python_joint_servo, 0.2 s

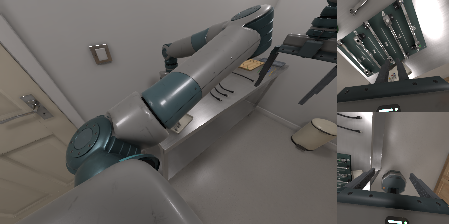R joints 118 -5 -97 58 -61 97 -117, 628 112 294, 0 0 -100, 0 -100 0, 128. L joints 113 -6 107 108 70 77 154, 469 517 97, -2 -13 -99, 93 -36 3, 24. Torso joints 647. Camera 105 69 517, 43 59 -69, 81 -59 0
right.servo_j([2.064, -0.081, -1.698, 1.018, -1.068, 1.691, -2.042])
right.gripper.move(0.128)
left.servo_j([1.976, -0.100, 1.872, 1.887, 1.218, 1.346, 2.683])
left.gripper.move(0.024)
torso.move(0.647)

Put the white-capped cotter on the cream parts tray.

right.servo_j([2.064, -0.081, -1.698, 1.017, -1.068, 1.691, -2.043])
left.servo_j([1.953, -0.110, 1.838, 1.881, 1.336, 1.191, 2.590])
